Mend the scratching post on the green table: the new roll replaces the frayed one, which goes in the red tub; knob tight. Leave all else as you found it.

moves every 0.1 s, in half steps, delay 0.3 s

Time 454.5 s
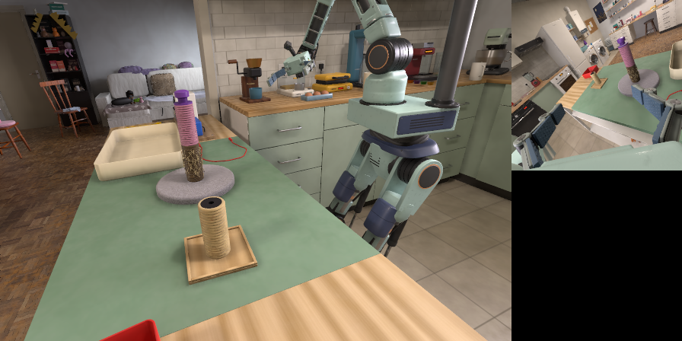C524 R528527508459526413416526547138e584437527

hold
R500494500
R500480500e500482498
R500464500e500464498
R500454500e502456498
R500454500e502456498
R500460500e500460502
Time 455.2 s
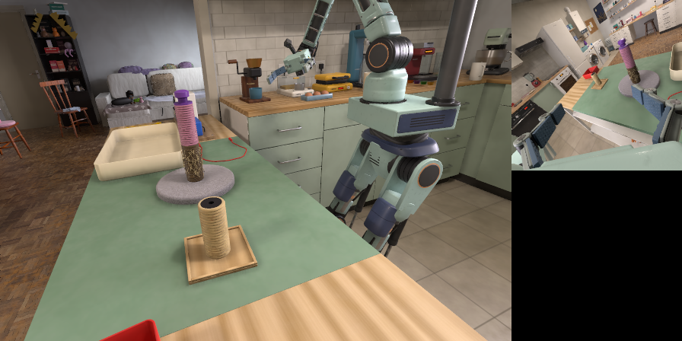C524 R528523508459526413416526547138e585435527

R500474500e495468507
hold
hold
hold
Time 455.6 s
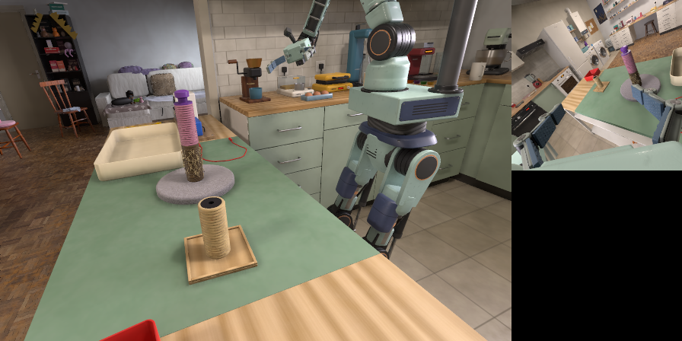C524 R528514508459526413416526548138e585426526

hold
hold
B500501500
B501507500
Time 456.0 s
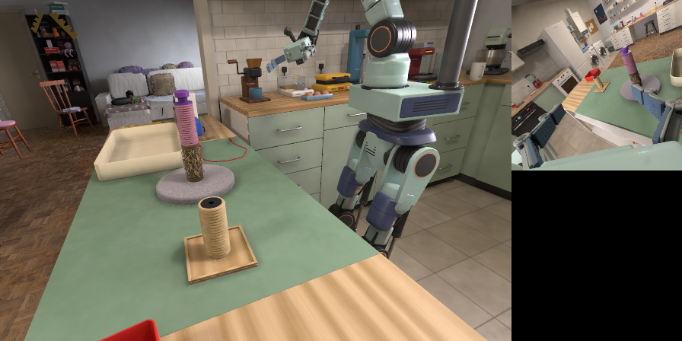C524 R528514508459526413416526547138e584424527

R500500500 B503514500
B505522500
B506527500
B506531500
B506532500
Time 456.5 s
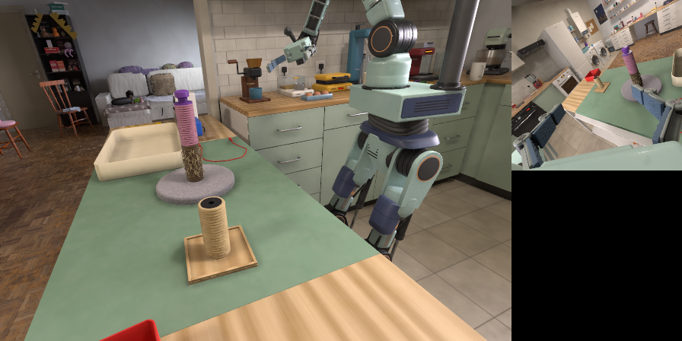C524 R528514505459526413416526547138e585424524

B506532500
B506528500
B505522500
B503515500
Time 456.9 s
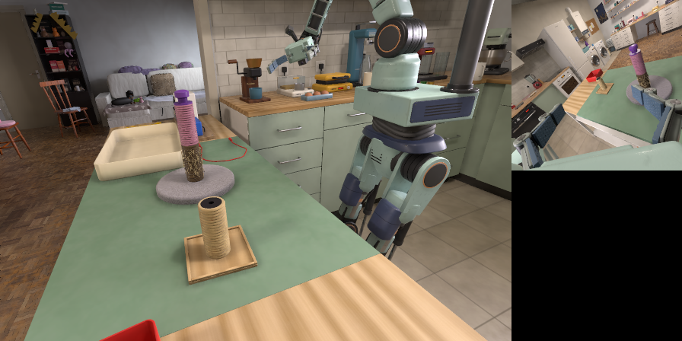C524 R528514492459526413416526547138e585424511

B501508500
hold
hold
hold
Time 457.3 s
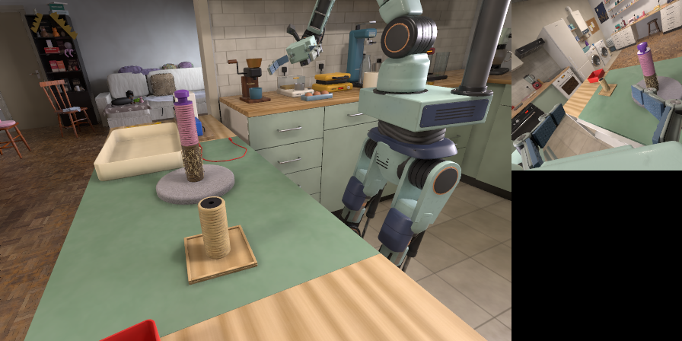C524 R528514481459526413416526548138e585424501

hold
hold
R468504484509502493460
R434506469518506486460
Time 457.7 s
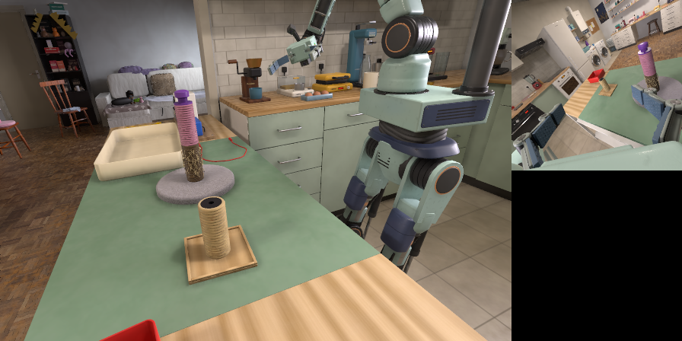C524 R528514481459526413416526548138e585424500

R411500456524508483460
R403492455527510481460
R401482459529510480460
R400474461529512478500
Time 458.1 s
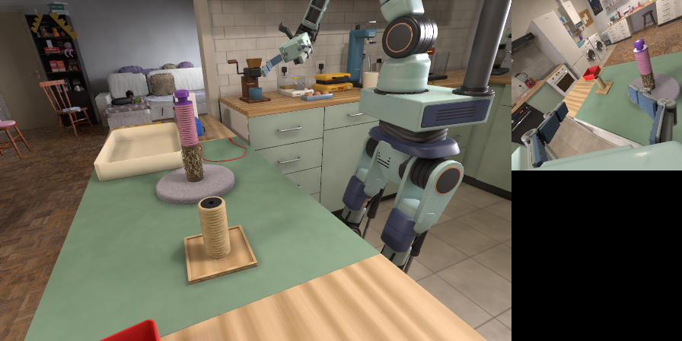C524 R519515476459536416419528552122e584422496

R402466461531512478500
R408462466531512478500
R411460470531512480500
R413462472531512480500
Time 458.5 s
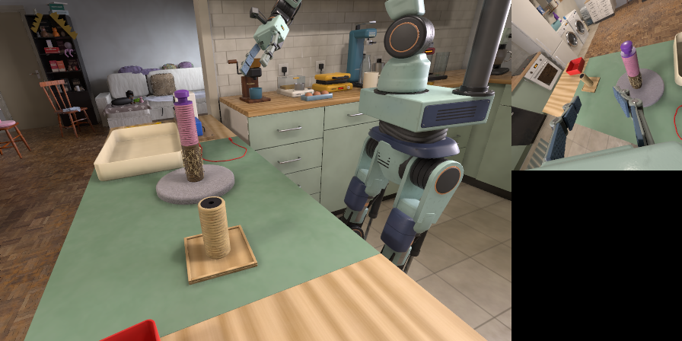C524 R498511467462559429428528563075e583417481

R417464475531512478500
R422472478529512480500
R422482478529512480500
R428496480529512480500
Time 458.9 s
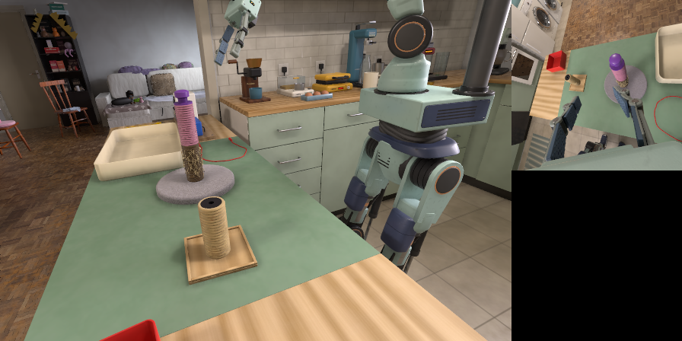C524 R479502460469580448437523574075e580416472

R432512483531512478500
R436524483531512478500
R436540481529510480500
R438550484529510480500
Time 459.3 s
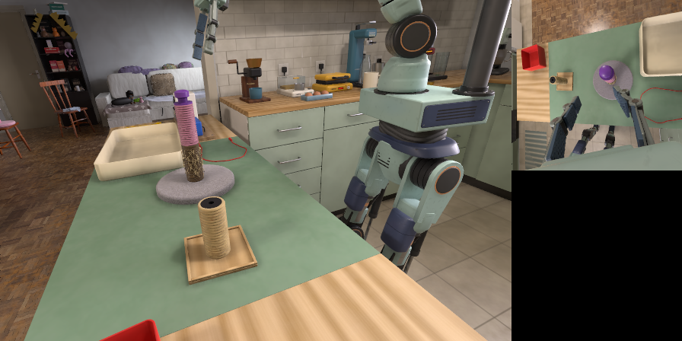C524 R463500456480593470447516583075e565422467

R450548485526510483500
R461540487520508487500
R479524493511504493500
R492510499504500499500
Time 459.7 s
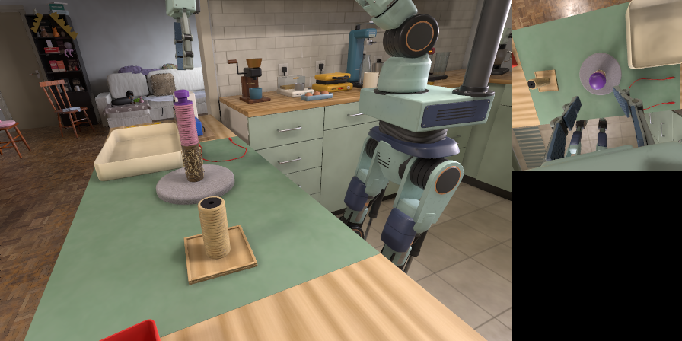C524 R450508452496600492455505589075e543439459

hold
hold
R498516500500500500485
R500534498
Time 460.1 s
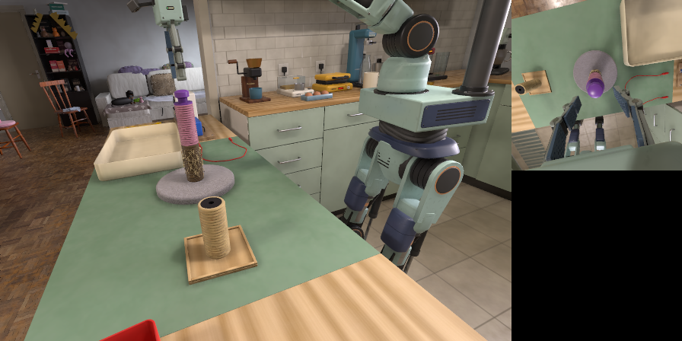C524 R446513451500600500458500591075e533453454

R502542498
R503538496
R502534498
R502528498
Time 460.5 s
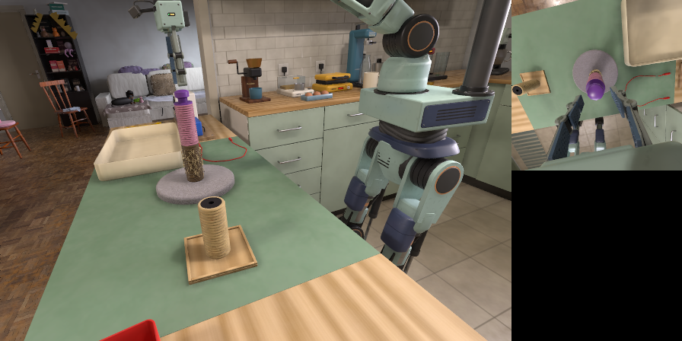C524 R446518451501600500458500591060e533453454

R502516500
R500504500
R500500500
R500500500500500502468
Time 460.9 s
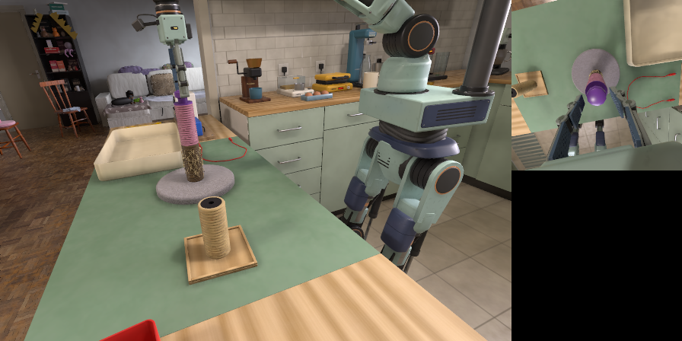C524 R446525451501600500458500591060e534452453

hold
hold
hold
hold
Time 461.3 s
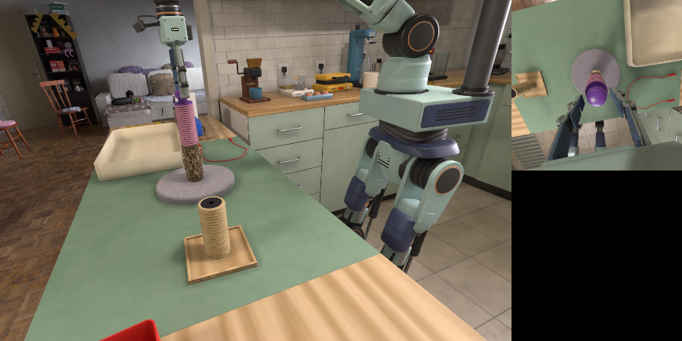C524 R446525451500600500458499591057e534451453

hold
hold
hold
R500500500500454498500e496504516
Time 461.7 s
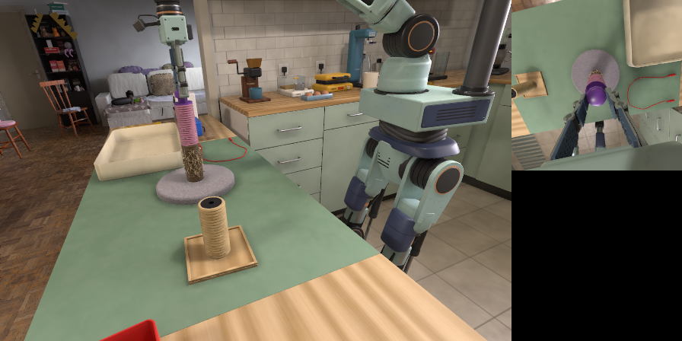C524 R447525451499600500458499591040e534451453

R500500500500408498500
R500500500498390498500
R500500498498390498500
R500500498501388496500
R502500498501390496500
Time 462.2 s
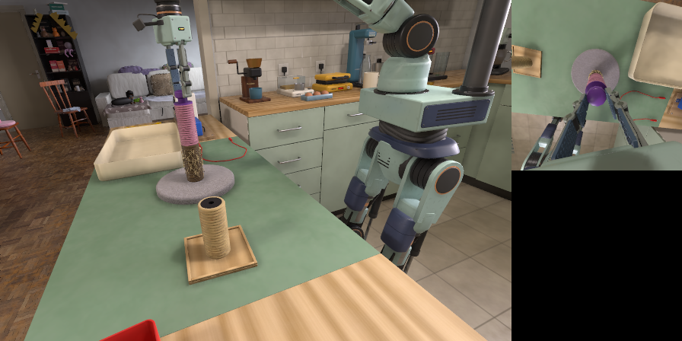C524 R446525451499600501423499564040e534451455

R502500498499386496500
R502500498499388496500
R504500497501388496500
R504500497501390494500
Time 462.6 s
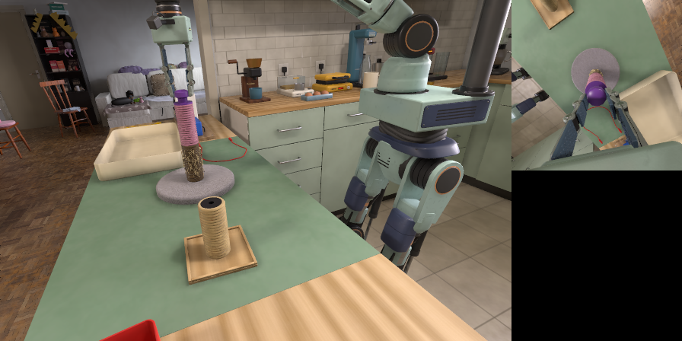C524 R446524451499600501401499486040e534451458

R504500499501390494500
R504500499503388494500
R506500499503388496500e494510515
R506500499503388496500
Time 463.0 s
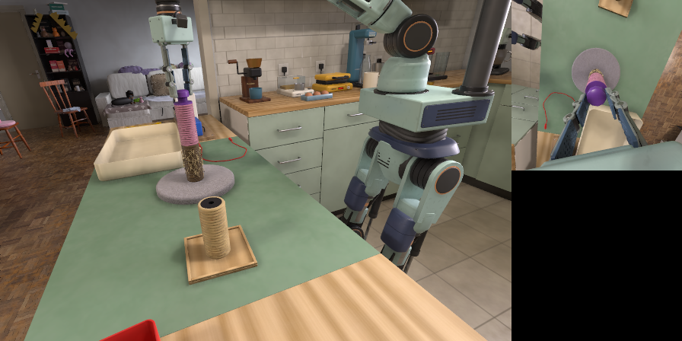C524 R446524451499600500444499417040e534451461

R506500499503386496500
R506500501503388496500
R506500501502390498500
R506500501502390498500
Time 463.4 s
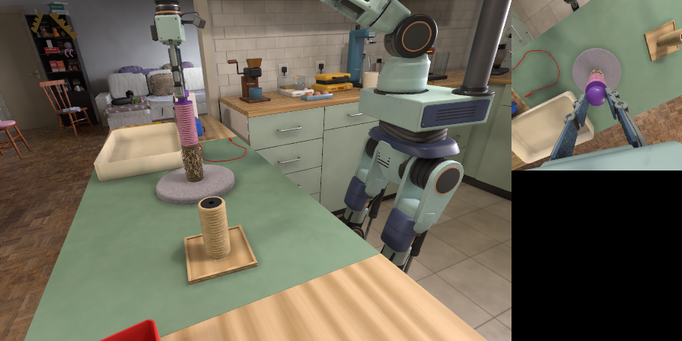C524 R446524450499600499525499403040e533452465

R506500503502388498500
R506500503502388498500
R504500503502388498500e498510514
R504500503502390498500
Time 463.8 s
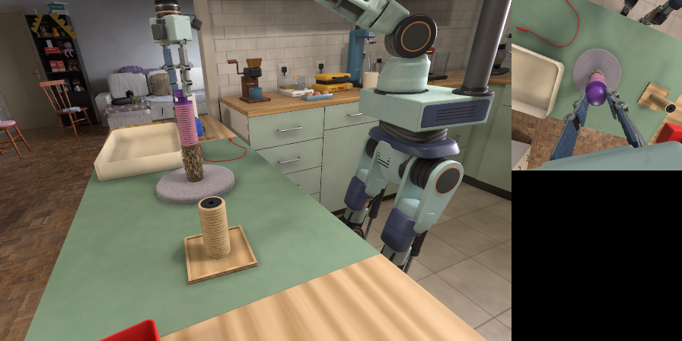C524 R446524450500600499588500453040e533454467

R504500503502388498500
R502500502502390498500
R502500502500390498500
R502498502500388498500
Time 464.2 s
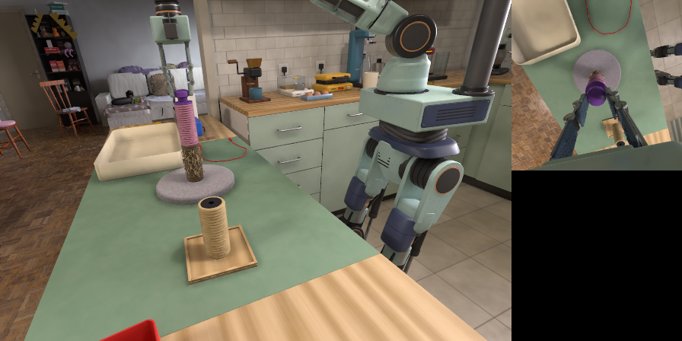C524 R446524450500600500594500535040e532456470

R500498502502388498500
R500498500502396498500e493516507
R500498500502436498500
R500498500502476498500
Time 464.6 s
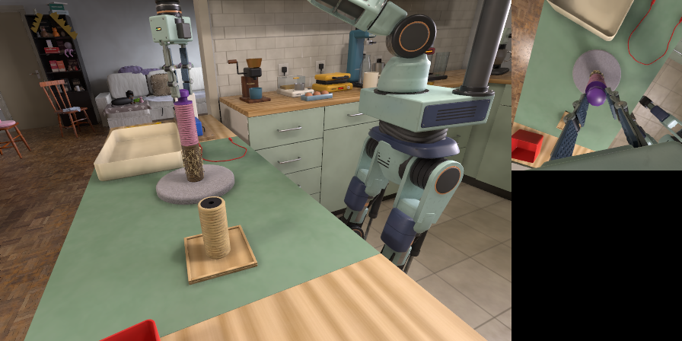C524 R446524450499600499537501593040e532457472

hold
hold
R500478500502512500500
R502458498500524500500
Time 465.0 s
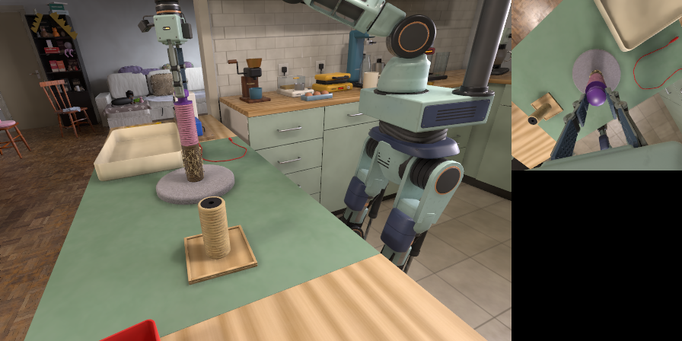C524 R446524451500600500499500600040e531459474

R514440500500532502500
R534430501499536504500
R560432504499538504500
R582456505500538502500
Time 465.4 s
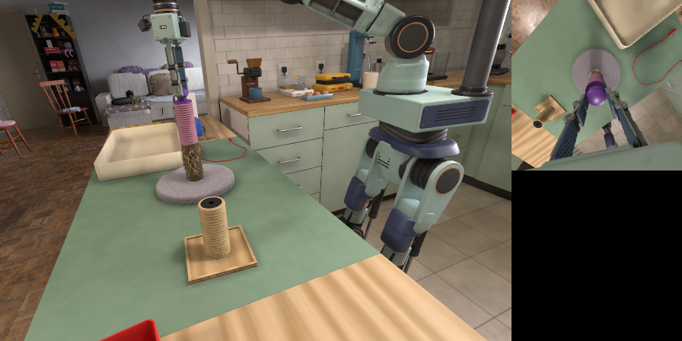C524 R446522450502600500510500600040e531459473

R592480504500536500500
R592494504500536498500
R584508503500536498500
R578522502500536500500
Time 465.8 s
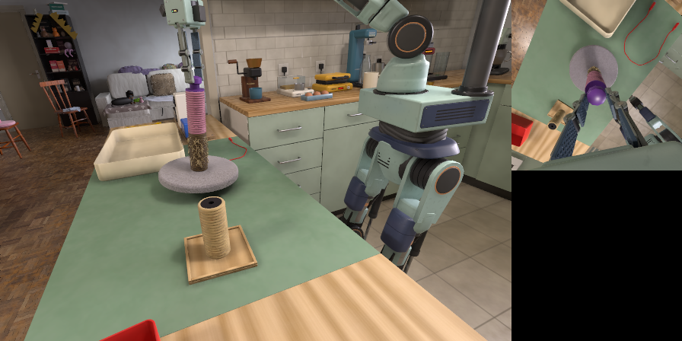C524 R460515451499600500538500593040e542444479

R566540501500538500500e539472511
R548550500500536500500e519486507
R532576504500536498500
R530608504501538492500
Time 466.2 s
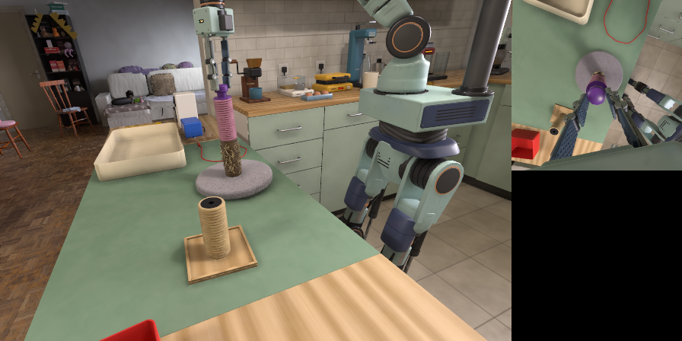C524 R478522452500600500562500579040e556432483

R535644507500538488500
R496502501500500500500
hold
hold
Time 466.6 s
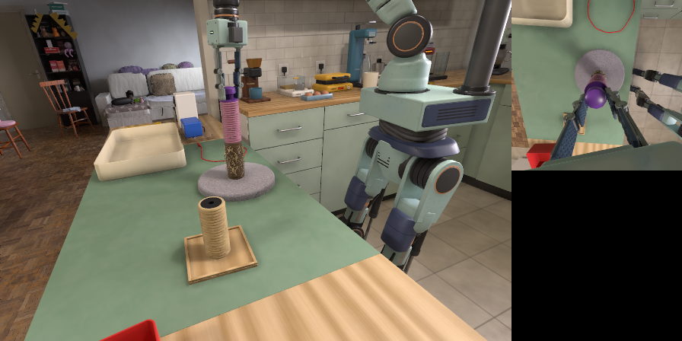C524 R481528451495600500578504562040e560428483

hold
hold
R496470501498498502500
R488454502498494502500
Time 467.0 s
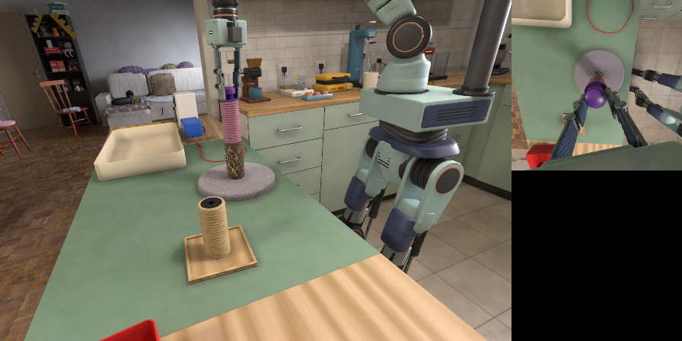C524 R481528450495600500578504562039e560428482

R472452500500486502500
R458468498502478502500
R442480498501472504500
R434482499499468504500
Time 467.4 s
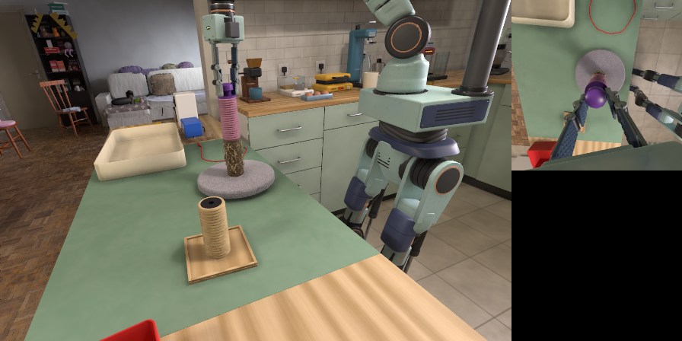C524 R479524451496600498576504564039e561428482

R433480501499466504500
R431480501501466504500
R434482499501466504500
R438482498501468504500
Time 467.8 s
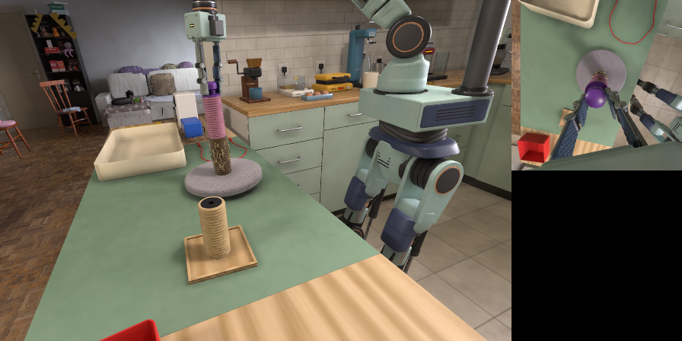C524 R466523451496600498560504580039e551436483

R446488499501472504500
R458498500500480502500
R478504501500490502500
R496506501
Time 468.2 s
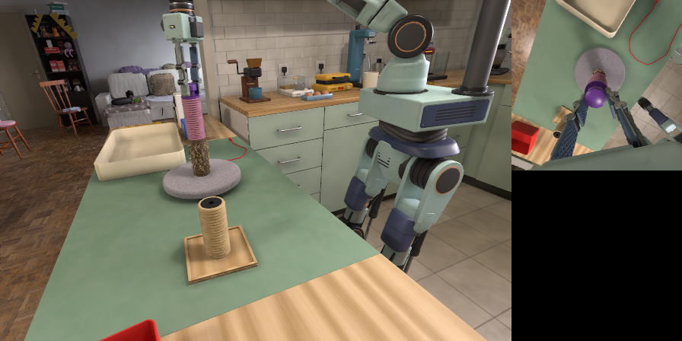C524 R452524450496600497538504592039e540447480

R506498499
hold
hold
hold
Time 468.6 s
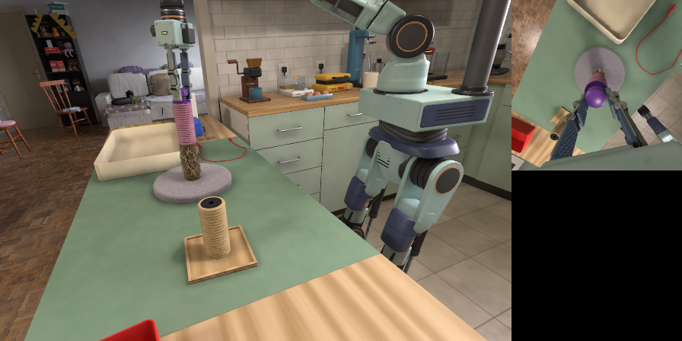C524 R447527451495600496532505595039e534454478

R504496501
R499494504498500498500
R495492505496500497500
R496504503496500499519
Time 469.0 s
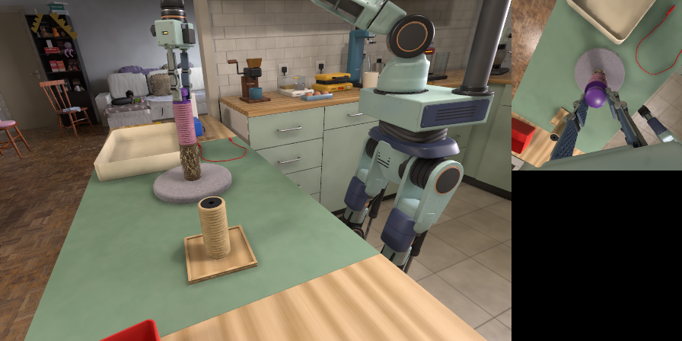C524 R446527451495600496532505595039e534454478

hold
hold
R500506502
hold
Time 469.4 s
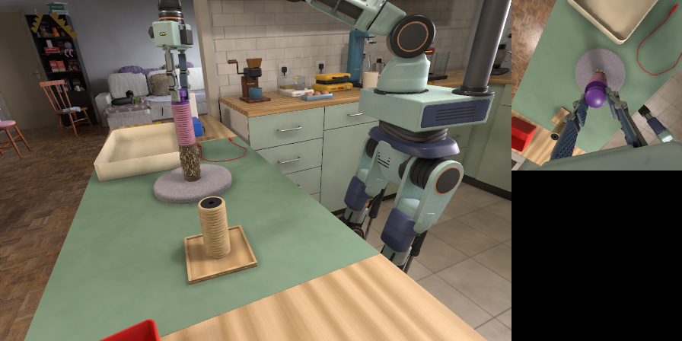C524 R445527451496600494531507595043e532457477

R498496502504500497500
R494488501507500495500
R492488499506500497500
R496490501506508497500
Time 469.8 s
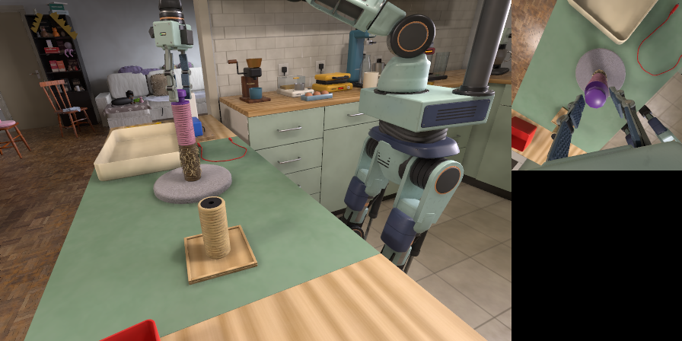C524 R445527452496600494532507595058e533457478

R500494502504544499500
R498500498500582500500
R500500500500602500500
R500498500500604500500
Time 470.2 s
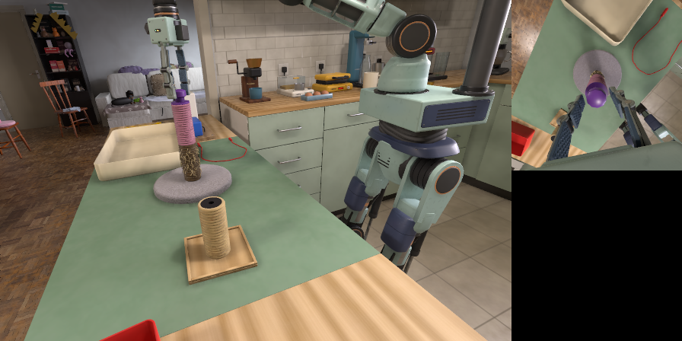C524 R444525452499600499538502593058e530460472

R500500500498604500500e501496496
R500500500498604500500
R500500502498606500500
R500500498500606500500
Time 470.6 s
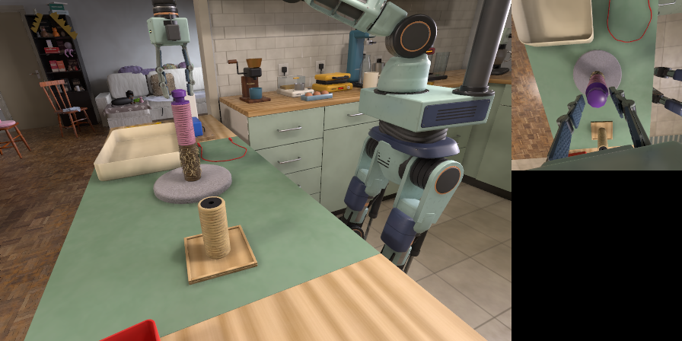C524 R443525452499600499590501543058e530459469

R500500500500604500500
R500500500498604500500
R500500500498604500500
R500500500500606500500e501498496
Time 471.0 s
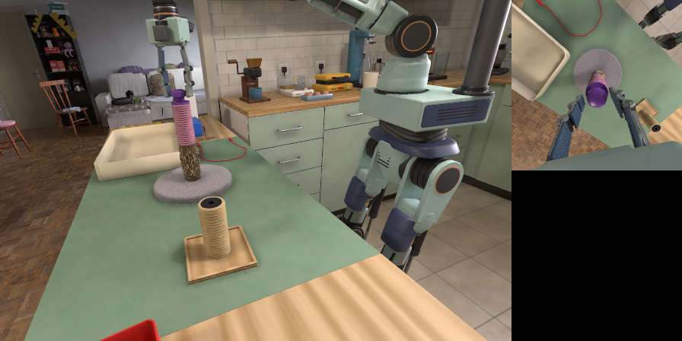C524 R444525452499600499594501465058e530458468

R500500500500606500500
R500500500498606500500
R500500500498606500500
R500500500498606500500
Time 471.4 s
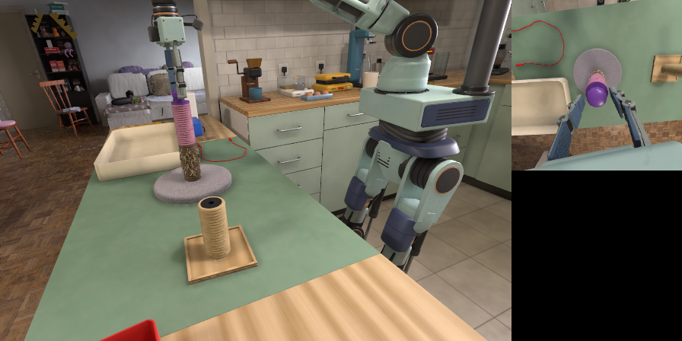C524 R443525452499600499542500409058e531457466

R500500500500604500500
R500498500500604500500
R500498500498604500500
R500500500498606502500
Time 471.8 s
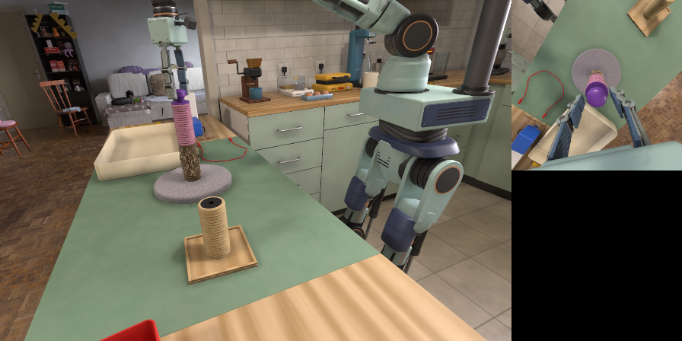C524 R443525452499600499465499406058e531456464

R500500500500604500500
R500500500500606500500
R500502500500604500500
R500500500498604500500
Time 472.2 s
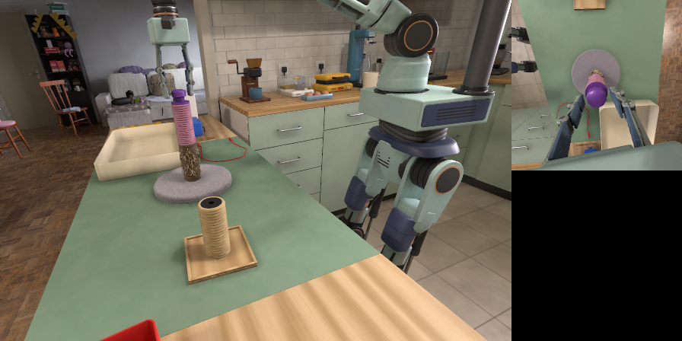C524 R443525452499600499409499458058e531455461

R500498500498606500500
R500500500500604500500
R500500500500604500500e503498494
R500500500500598502500
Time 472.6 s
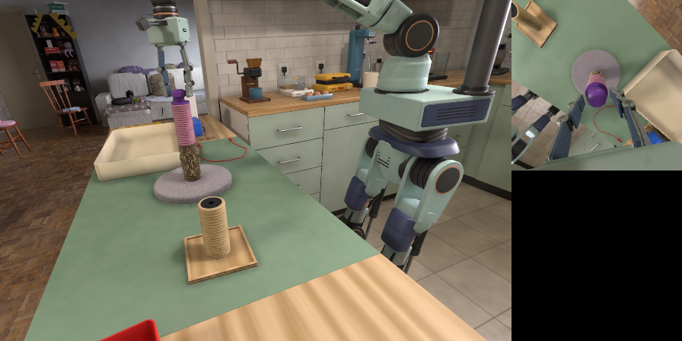C524 R443525452499600499406500535058e531455458

R500500502500562500500
R500500500500522500500
hold
hold
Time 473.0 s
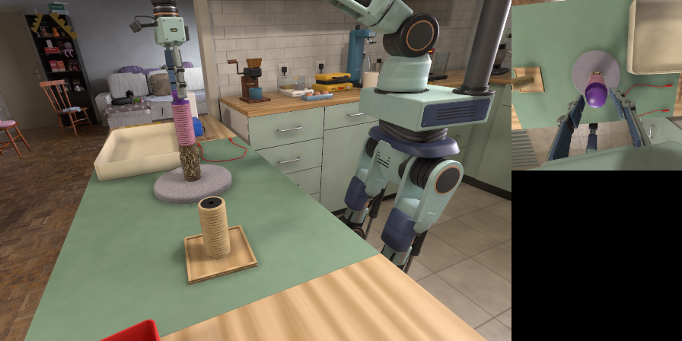C524 R443525452499600499453500588058e532454457

R500500500500500500470
hold
hold
hold
